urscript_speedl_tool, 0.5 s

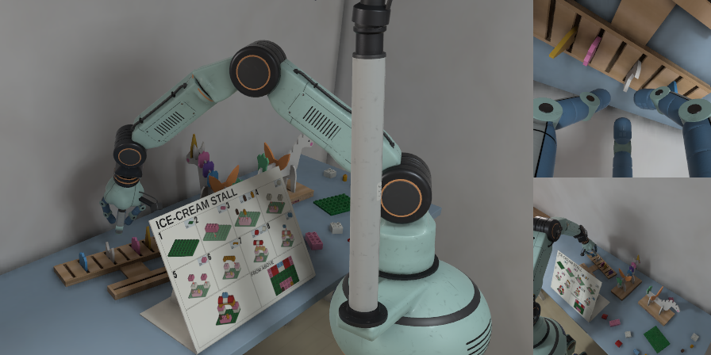R -317 768 1331, -19 94 27, -80 1 -60, 26, tips 0 -21 146, 18 11 146, -18 11 146. Base. Camera 900, 3 42 91, 100 -6 0

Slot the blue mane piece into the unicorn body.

speedl(in_tool([0.017, 0.162, 0.087, 0.01, 0.01, 0.00]), a=5)
rq_move(208)
set_thumb([0.000, 0.000, 0.000])
set_index([0.000, 0.000, 0.000])
set_middle([0.000, 0.000, 0.000])
set_base([0.000, 0.000, 0.000])
